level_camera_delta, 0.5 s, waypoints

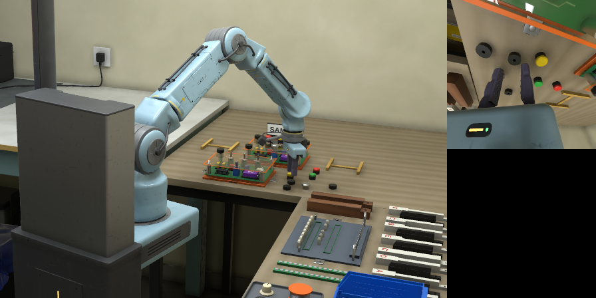R 234 726 2172, 0 100 0, -21 0 98, 32. Base. Camera 775, 1 30 96, 100 -4 0

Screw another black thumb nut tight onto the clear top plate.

R500534499500499500500 B500500500
